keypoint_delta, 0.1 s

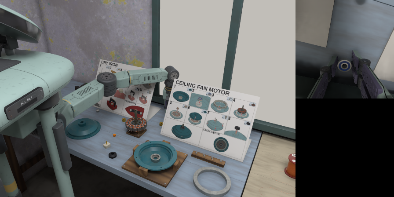R 123 767 1276, 1 100 5, -96 0 29, 30. Base. Camera 1569, -1 47 88, 100 2 0

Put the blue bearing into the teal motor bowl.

R488499499493500493501500490 B500500500
